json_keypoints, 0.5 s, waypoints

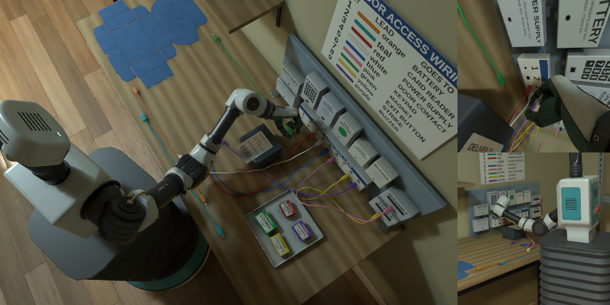R 606 -339 99, -20 -68 -71, 96 -28 0, 10, tips 15 29 124, 15 65 126, 7 43 74, -10 40 66, -21 39 59. Base. Camera 109 -522 1216, 25 26 -93, 64 -77 -5
{"arm": {"points": [629.6, -258.0, 183.7, 591.2, -335.1, 98.9, 619.9, -343.5, 98.8], "thumb": [15.4, 29.4, 124.5], "index": [15.4, 65.3, 125.7], "middle": [6.6, 43.3, 74.3], "ring": [-9.7, 40.4, 66.1], "little": [-21.4, 39.0, 59.4]}, "base": [0.0, 0.0, 0.000]}

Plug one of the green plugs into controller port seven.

{"arm": {"points": [628.9, -257.6, 184.5, 590.4, -334.7, 99.6, 619.5, -343.2, 99.5], "thumb": [15.8, 29.1, 124.7], "index": [15.4, 65.1, 125.6], "middle": [6.6, 43.4, 74.4], "ring": [-9.8, 40.5, 65.7], "little": [-21.5, 39.3, 59.5]}, "base": [0.0, -2.1, 0.041]}
